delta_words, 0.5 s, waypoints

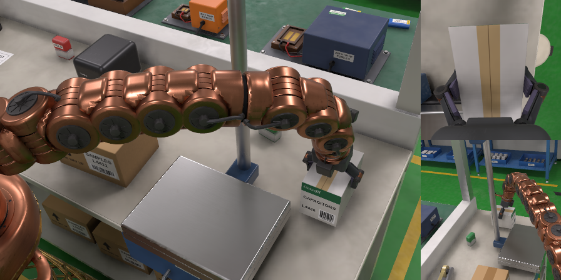R 205 824 683, 15 96 25, 85 0 -52, 88. Camera 919, -6 71 70, 100 8 0

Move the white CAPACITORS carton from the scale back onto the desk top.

R down 6 near 2 tipaway 0 close 9
